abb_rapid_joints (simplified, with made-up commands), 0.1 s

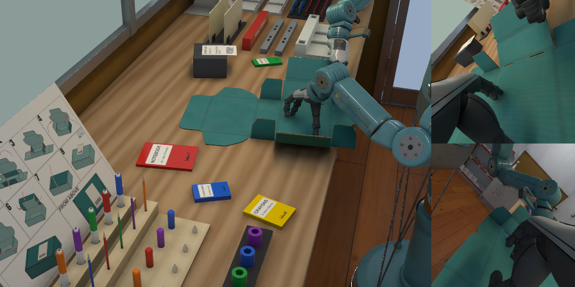R joints 66 54 -85 115 97 -39 -43, 369 -99 76, 2 19 -98, 3 98 20, 29, tips 16 16 107, 16 78 107, 6 43 75. L joints 30 14 -40 100 31 -72 -6, 459 24 15, 2 -1 -100, -64 77 -2, 96, tips 15 10 123, 21 -106 124, 4 -107 125. Torso joints 349. Base. Camera 471 1474 879, 14 -82 -55, -99 -17 1
T_ROB_R: MoveAbsJ [66.2,54.3,-84.9,115.1,97.1,-39.3,-43.0], v10, fine, tool0;
T_ROB_R: g_MoveTo 29.5;
T_ROB_R: Set_thumb [15.8,16.1,107.1];
T_ROB_R: Set_index [16.0,77.8,107.4];
T_ROB_R: Set_middle [6.2,43.4,74.6];
T_ROB_L: MoveAbsJ [30.0,13.9,-39.9,100.3,31.2,-71.5,-6.2], v10, fine, tool0;
T_ROB_L: g_MoveTo 96.0;
T_ROB_L: Set_thumb [15.3,10.4,122.6];
T_ROB_L: Set_index [21.5,-105.8,124.2];
T_ROB_L: Set_middle [3.9,-107.1,124.7];
Set_torso [349.2];
Set_base [0.0,0.0,0.0];

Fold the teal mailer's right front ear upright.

T_ROB_R: MoveAbsJ [62.1,58.4,-85.0,116.5,99.5,-38.5,-50.0], v300, fine, tool0;
T_ROB_R: g_MoveTo 29.6;
T_ROB_R: Set_thumb [15.5,15.8,107.1];
T_ROB_R: Set_index [15.6,77.5,107.4];
T_ROB_R: Set_middle [6.2,43.4,74.7];
T_ROB_L: MoveAbsJ [29.3,13.9,-40.2,98.4,31.1,-70.0,-6.9], v100, fine, tool0;
T_ROB_L: Set_thumb [16.2,7.2,123.4];
T_ROB_L: Set_index [20.9,-106.7,124.2];
T_ROB_L: Set_middle [3.3,-110.9,124.8];
Set_torso [348.4];
Set_base [0.0,0.2,0.0];
